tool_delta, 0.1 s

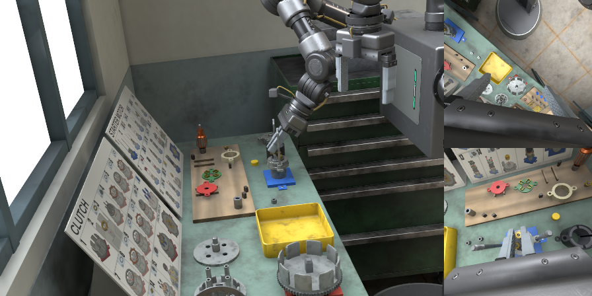R 84 587 1374, -61 79 -3, -6 0 100, 13. L 254 329 1013, 0 100 0, 53 0 -85, 110. Base. Camera 1490, -4 39 92, 99 10 0

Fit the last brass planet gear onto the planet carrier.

R495500506500501500487 L500500500 B500500500
